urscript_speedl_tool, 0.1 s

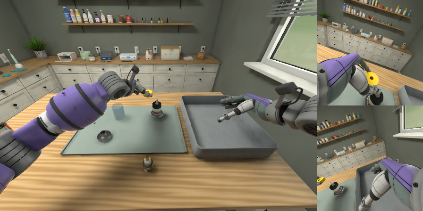R 233 260 338, -67 64 37, 48 0 88, 96, tips 15 -12 123, 21 106 124, 4 106 125, -12 107 122. L -56 280 505, 66 65 37, 49 0 -87, 26, tips 15 -18 124, 15 -73 125, 7 -44 63, -10 -44 55. Base. Head 1 35. Camera 434, 0 58 81, 100 0 0

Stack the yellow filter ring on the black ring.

speedl(in_tool([0.000, 0.000, 0.000, 0.00, 0.00, 0.00]), a=5) # right
rq_move(0) # right
set_thumb([0.000, 0.000, 0.000]) # right
set_index([0.000, 0.000, 0.000]) # right
set_middle([0.000, 0.000, 0.000]) # right
set_ring([0.000, 0.000, 0.000]) # right
speedl(in_tool([0.058, 0.056, 0.083, 0.00, 0.00, 0.00]), a=5) # left
rq_move(228) # left
set_thumb([0.000, 0.000, 0.000]) # left
set_index([0.000, 0.000, 0.000]) # left
set_middle([0.000, 0.000, 0.000]) # left
set_ring([0.000, 0.000, 0.000]) # left
set_base([0.000, 0.000, 0.00])
set_head([0.00, 0.00])
